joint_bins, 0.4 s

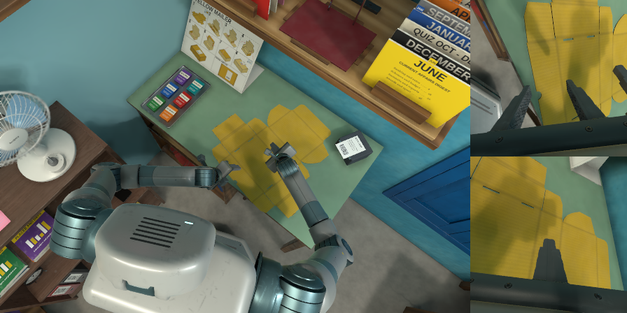R joints 21 26 -49 88 -163 43 -16, 654 -120 61, 62 30 -73, 75 -49 43, 0. L joints 25 28 -75 107 11 -65 -46, 471 22 56, 41 -28 -87, 72 -49 50, 70. Torso joints 922. Base. Camera 90 -107 1369, 33 10 -94, 30 -96 0

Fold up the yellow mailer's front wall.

120 117 142 112 129 118 108 0 128 128 128 129 128 128 128 140 127 128 128 128
